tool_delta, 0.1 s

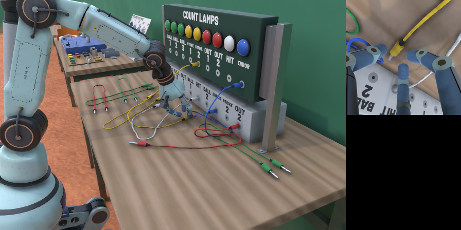R 21 440 942, 34 91 24, -64 4 77, 27, tips 0 -35 147, 12 7 147, -14 8 147. Base. Camera 473, -1 43 90, 100 3 0

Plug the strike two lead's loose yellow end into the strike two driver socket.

R503500507500500500488t500506500i495497500m505497500
